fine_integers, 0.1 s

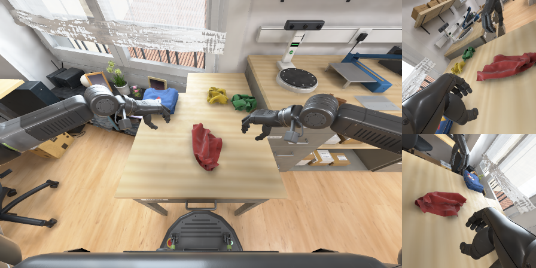R 432 -199 901, 6 7 -100, 64 76 9, 39, tips 15 20 124, 21 74 125, 4 74 125, -12 75 121, -28 76 110. L 486 168 902, 11 -11 -99, -58 80 -16, 39, tips 15 -20 124, 21 -73 125, 4 -74 125, -12 -74 122, -28 -76 109. Base. Head 0 49. Camera 106 1 1332, 60 0 -80, 0 -100 0
43161,-19851,90063,10605,29196,1311,3878,1482,1984,12429,2107,7356,12548,390,7369,12515,-1205,7468,12147,-2790,7636,10956,48552,16772,90189,-9407,29158,-2173,3866,1520,-2012,12439,2054,-7318,12548,404,-7439,12482,-1220,-7413,12155,-2793,-7593,10921,0,0,0,8,8496

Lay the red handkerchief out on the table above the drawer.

43228,-19901,90011,10610,29205,1322,3902,1501,2042,12432,2102,7288,12544,393,7330,12511,-1250,7437,12147,-2782,7616,10955,50701,13522,89863,-7628,29658,-1727,3610,1512,-2366,12388,2057,-7124,12501,402,-7435,12486,-1220,-7281,12156,-2787,-7518,10921,-3,0,1,16,8497
